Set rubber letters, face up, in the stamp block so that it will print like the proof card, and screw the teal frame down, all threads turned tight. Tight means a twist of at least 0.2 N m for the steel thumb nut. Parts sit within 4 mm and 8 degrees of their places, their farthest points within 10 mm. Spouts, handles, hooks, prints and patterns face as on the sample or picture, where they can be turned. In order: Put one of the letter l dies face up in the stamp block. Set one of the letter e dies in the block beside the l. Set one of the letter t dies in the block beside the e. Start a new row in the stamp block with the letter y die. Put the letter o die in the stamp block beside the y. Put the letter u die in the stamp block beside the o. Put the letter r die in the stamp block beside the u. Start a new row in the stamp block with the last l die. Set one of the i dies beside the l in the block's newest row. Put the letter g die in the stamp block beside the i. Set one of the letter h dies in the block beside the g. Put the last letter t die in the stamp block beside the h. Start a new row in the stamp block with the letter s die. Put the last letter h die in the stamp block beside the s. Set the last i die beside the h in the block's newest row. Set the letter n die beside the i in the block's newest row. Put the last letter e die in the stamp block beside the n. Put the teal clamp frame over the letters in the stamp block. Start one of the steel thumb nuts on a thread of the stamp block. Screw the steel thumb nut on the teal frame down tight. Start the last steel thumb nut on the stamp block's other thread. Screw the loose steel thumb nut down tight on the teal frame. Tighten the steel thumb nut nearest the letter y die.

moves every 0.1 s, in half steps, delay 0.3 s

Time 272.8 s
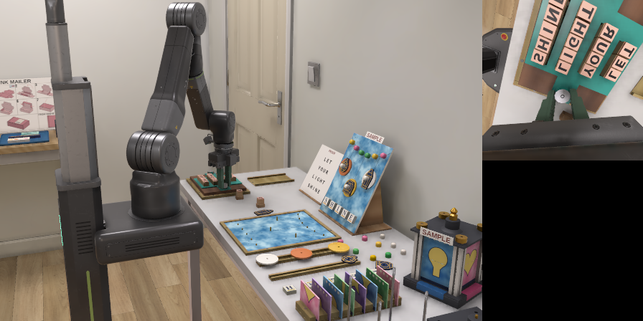C515 R485649700501600500567500574025e458505677

R498500496500516500500
hold
hold
R498500496498510501500
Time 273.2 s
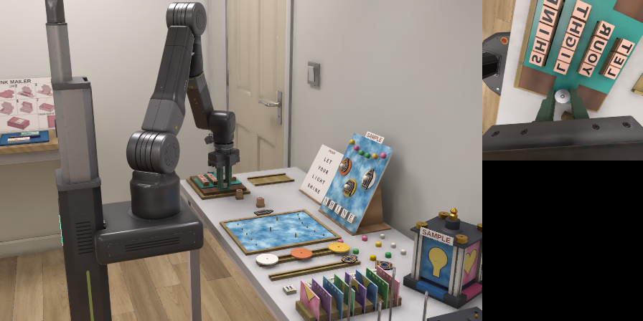C515 R485649700500600500573500568025e458505677

R498500496498518501500
R500500496500514500500
hold
hold
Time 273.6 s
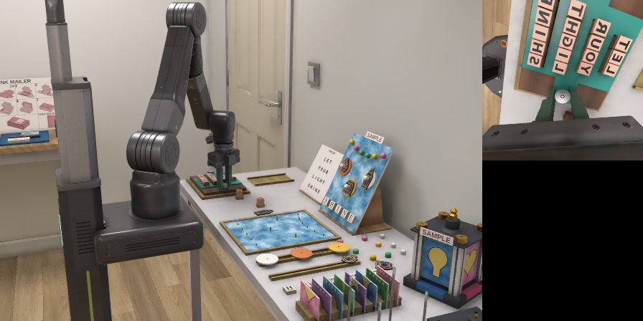C515 R484649700500600500578500563025e458505677

R498498496500512500500
R498498496500520500500
R498500496500514500500
hold
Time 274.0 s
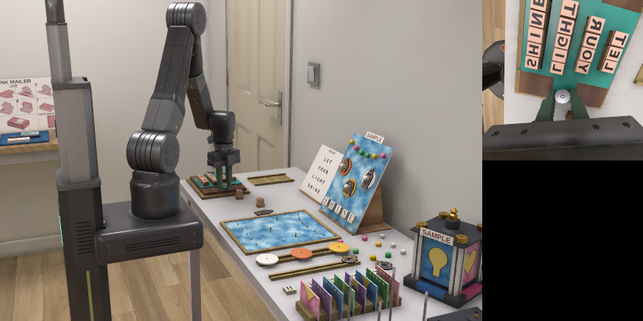C515 R484649700500600500581500558025e458505677

hold
R500500496500510500500
R500500496500520500500
hold
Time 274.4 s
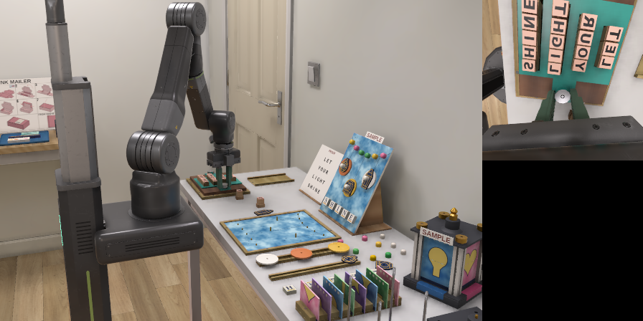C515 R484649700500600500584500553025e458505677

hold
hold
R499498498500512500500
R499498498500520500500
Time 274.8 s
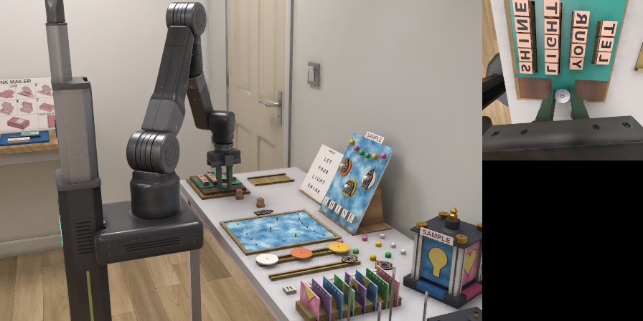C515 R485649700500600500589500546025e458505677

hold
R499500498500504500500
hold
hold
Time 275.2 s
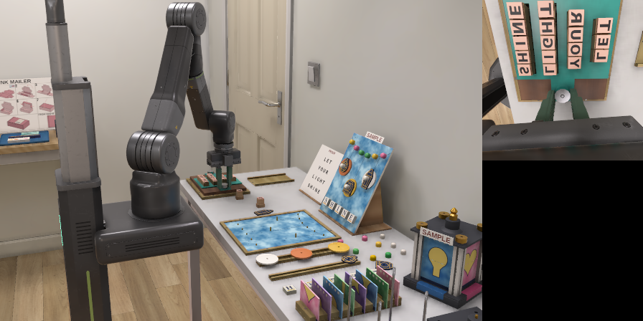C515 R484649700500600500592500538025e458505677

R499500498501510502500
R499500498501518502500
R499500498500512500500
hold
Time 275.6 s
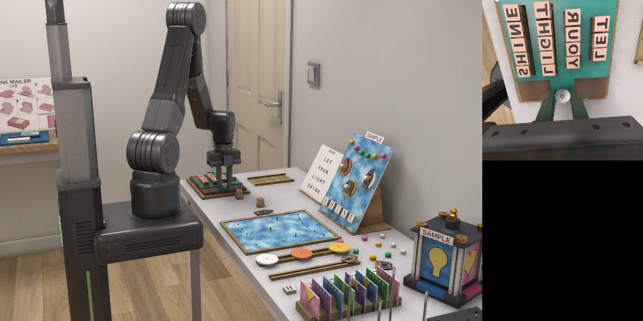C515 R484649700500600500594500535025e458505677

hold
R499498498500516500500
R499498498500530500500
R499500498500520500500
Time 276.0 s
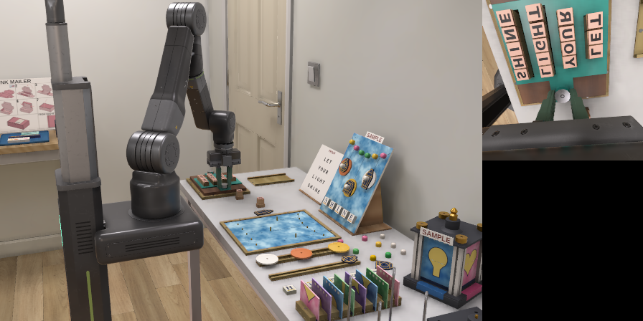C515 R484649700500600500596500530024e458505677

R501500497500508500500
hold
hold
R501500497500510500500
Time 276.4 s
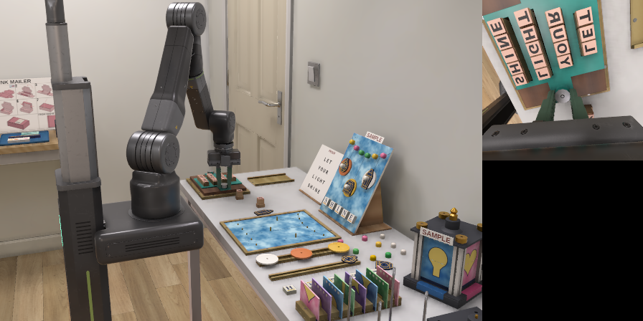C515 R484649700500600500599500517024e458505677

R501500497500516500500
R499500498500512500500
hold
hold
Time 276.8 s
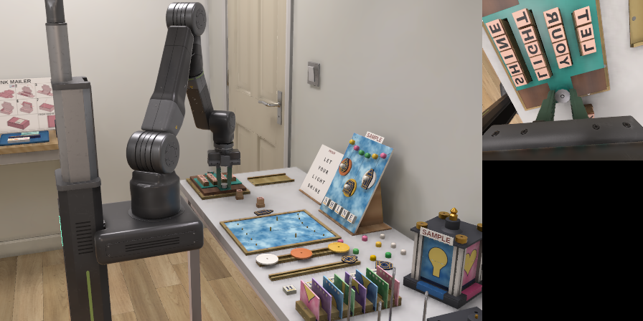C515 R484649700500600500599500513024e458505677

R500498500500510500500
R500498500500516500500
R501500497502512499500
R501500497
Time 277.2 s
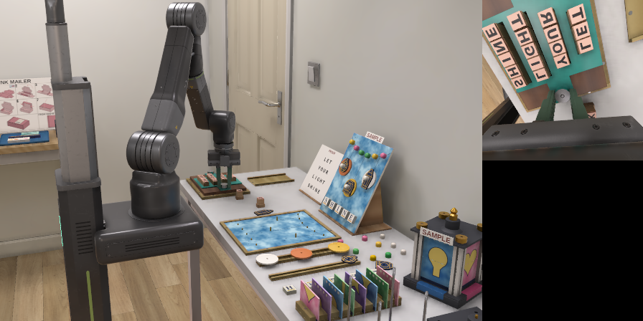C515 R484649700500600500600500509024e458505677

hold
hold
R501498497500502500510
R501498497500502500508
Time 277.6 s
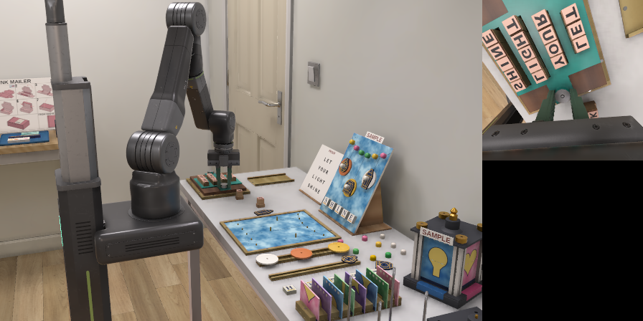C515 R484649700500600500600500502025e458505677

hold
hold
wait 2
R499498498
R499492498
